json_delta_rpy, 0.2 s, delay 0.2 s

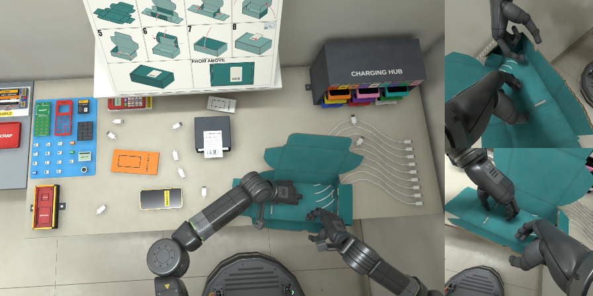R 390 -160 868, -15 36 -92, 97 -14 -21, 44, tips 15 17 124, 24 76 125, 6 77 125, -10 40 66, -21 39 60. L 488 -75 837, 0 0 -100, 11 99 0, 62, tips 15 -8 124, 24 -84 126, 6 -86 125, -10 -40 66, -21 -39 59. Base. Camera 421 124 1984, 22 -1 -98, -6 -100 0

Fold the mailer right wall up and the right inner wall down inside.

{"right": {"position": {"x": 2.0, "y": -0.1, "z": 1.0}, "grip": 0.36, "thumb": {"thumb_x": 0.1, "thumb_y": 4.3, "thumb_z": -0.4}, "index": {"index_x": 0.0, "index_y": -4.0, "index_z": 0.0}, "middle": {"middle_x": 0.0, "middle_y": -4.1, "middle_z": 0.0}}, "left": {"grip": 0.69}}
